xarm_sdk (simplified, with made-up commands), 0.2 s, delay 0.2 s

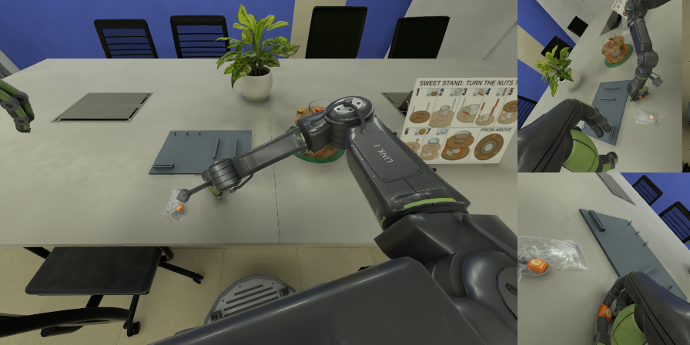R 455 38 -5, 0 1 -100, 95 32 0, 6, tips 17 32 106, 18 62 107, 6 44 68, -10 40 61, -21 40 55. L 424 313 339, 0 0 -100, -48 88 0, 29, tips 15 -25 125, 24 -68 125, 7 -69 125, -10 -40 66, -21 -39 59. Base. Head -16 50. Camera 95 -19 506, 61 -17 -77, -27 -96 0
right.set_servo_cartesian([455.1, 37.9, -4.7, 179.9, -0.3, 109.0])
right.set_gripper_position(55)
right.move_thumb(17.3, 31.5, 105.8)
right.move_index(17.9, 61.8, 107.2)
right.move_middle(6.5, 43.7, 67.9)
right.move_ring(-10.0, 40.1, 60.8)
right.move_little(-21.3, 39.8, 54.7)
left.set_servo_cartesian([424.4, 313.4, 339.4, 179.9, 0.1, -151.3])
left.set_gripper_position(253)
left.move_thumb(14.8, -25.0, 124.7)
left.move_index(23.7, -68.4, 125.3)
left.move_middle(6.6, -68.6, 124.8)
left.move_ring(-9.7, -40.1, 65.7)
left.move_little(-21.1, -38.7, 59.2)
base.move(0.0, 0.0, 0.0)
head.move(-15.6, 50.4)

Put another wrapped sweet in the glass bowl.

right.set_servo_cartesian([454.4, 37.4, 8.8, 180.2, -0.2, 109.0])
right.set_gripper_position(36)
right.move_thumb(17.3, 32.6, 105.0)
right.move_index(17.9, 59.2, 106.9)
right.move_middle(6.5, 43.7, 66.7)
right.move_ring(-10.0, 41.0, 60.0)
right.move_little(-20.9, 40.5, 54.0)
left.set_servo_cartesian([424.6, 313.4, 339.3, 179.8, 0.1, -151.3])
left.set_gripper_position(257)
left.move_thumb(14.7, -25.1, 124.7)
left.move_ring(-9.7, -40.1, 65.0)
left.move_little(-20.5, -39.0, 58.4)
